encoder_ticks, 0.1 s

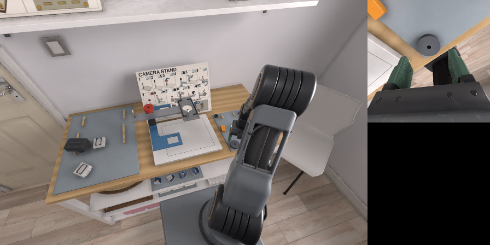R joints 36 31 117 0 32 -6, 380 -236 73, -1 0 -100, -51 -86 0, 66. Torso joints 494. Base. Head -15 50. Camera 14 147 737, 62 -17 -77, -26 -97 0
2462,2399,3383,2045,2416,1983,66,494,0,0,2048,1878,2616

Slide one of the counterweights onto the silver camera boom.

2461,2403,3383,2044,2412,1984,66,494,0,0,2048,1879,2616
